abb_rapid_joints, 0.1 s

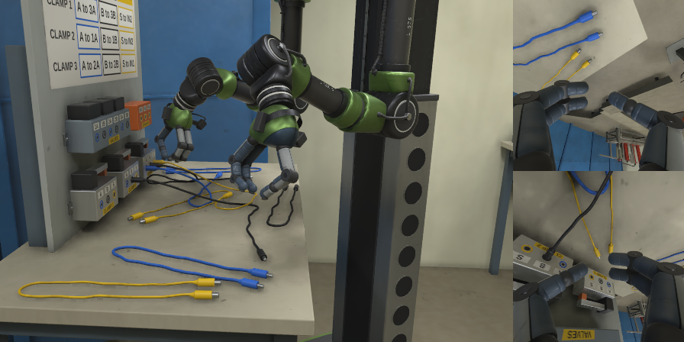R joints -21 -7 115 -40 -91 -87, 475 -143 139, 29 11 -95, -32 95 1, 26, tips 0 -22 129, 12 21 131, -12 21 131. L joints 7 -6 120 -42 -99 -86, 464 345 182, 34 7 -94, -27 96 -3, 26, tips 0 22 130, 12 -21 131, -12 -21 131. Torso joints 770. Base. Camera 778 987 405, -43 -87 -25, -90 44 1
T_ROB_R: MoveAbsJ [-21.4,-7.1,114.7,-40.2,-91.4,-87.3], vmax, fine, tool0;
T_ROB_R: g_MoveTo 25.8;
T_ROB_R: Set_thumb [0.0,-22.2,129.2];
T_ROB_R: Set_index [11.5,20.7,130.6];
T_ROB_R: Set_middle [-11.5,20.7,130.6];
T_ROB_L: MoveAbsJ [7.0,-5.6,120.3,-41.7,-98.8,-86.1], vmax, fine, tool0;
T_ROB_L: g_MoveTo 25.6;
T_ROB_L: Set_thumb [0.0,21.6,129.8];
T_ROB_L: Set_index [11.5,-21.0,130.6];
T_ROB_L: Set_middle [-11.5,-21.2,130.6];
Set_torso [769.7];
Set_base [0.0,0.0,0.0];

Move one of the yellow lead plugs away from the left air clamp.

T_ROB_R: MoveAbsJ [-24.5,1.5,97.5,-40.7,-90.8,-80.8], vmax, fine, tool0;
T_ROB_R: g_MoveTo 26.3;
T_ROB_R: Set_thumb [0.0,-22.4,129.3];
T_ROB_R: Set_index [11.5,21.4,130.7];
T_ROB_R: Set_middle [-11.5,21.4,130.7];
T_ROB_L: MoveAbsJ [7.2,-5.7,120.5,-41.6,-98.7,-86.2], vmax, fine, tool0;
T_ROB_L: g_MoveTo 25.5;
T_ROB_L: Set_thumb [0.0,21.8,129.8];
T_ROB_L: Set_index [11.5,-21.1,130.5];
T_ROB_L: Set_middle [-11.5,-21.3,130.5];
